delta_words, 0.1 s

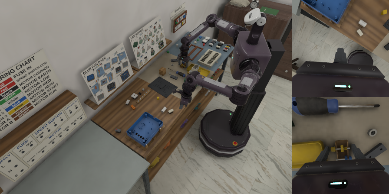R 289 1416 1631, -1 100 0, -79 0 61, 73. L 180 1203 931, -20 98 -4, 21 8 97, 0. Base. Camera 1440, -5 76 65, 100 6 0

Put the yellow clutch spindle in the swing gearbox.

R near 1 close 40 L right 0 tipaway 0 B500500500
